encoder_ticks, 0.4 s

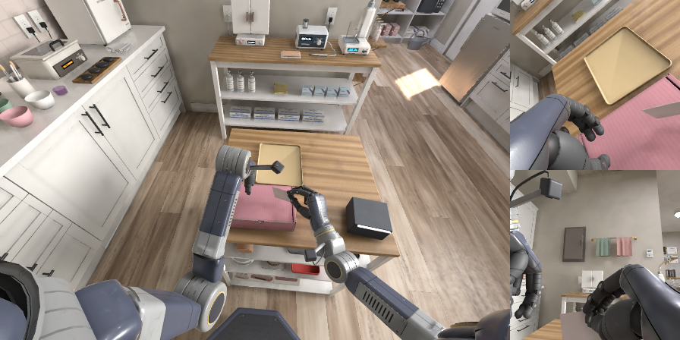R joints 92 35 -135 92 52 34 8, 480 -86 954, 66 65 -38, 63 -20 75, 0, tips 15 44 123, 23 53 125, 7 51 125, -10 43 56, -22 42 51. L joints -38 28 22 94 -16 -90 12, 508 51 946, -12 -4 -99, -99 1 12, 24, tips 15 -27 124, 23 -67 126, 6 -66 125, -10 -40 66, -21 -39 60. Torso joints 654. Base. Head 4 50. Camera 110 4 1511, 64 5 -77, 7 -100 0
3100,2442,509,3097,2643,2429,2136,0,15,44,123,23,53,125,7,51,125,-10,43,56,-22,42,51,1613,2364,2297,3119,1864,1027,2186,24,15,-27,124,23,-67,126,6,-66,125,-10,-40,66,-21,-39,60,654,0,0,2048,2093,2616

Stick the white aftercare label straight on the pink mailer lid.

2982,2307,566,2958,2628,2497,2114,0,17,61,116,22,44,122,6,42,120,-10,43,56,-22,42,51,1612,2363,2297,3119,1864,1028,2187,24,14,-27,124,23,-66,125,6,-66,125,-10,-40,66,-21,-39,60,655,0,0,2048,2092,2617
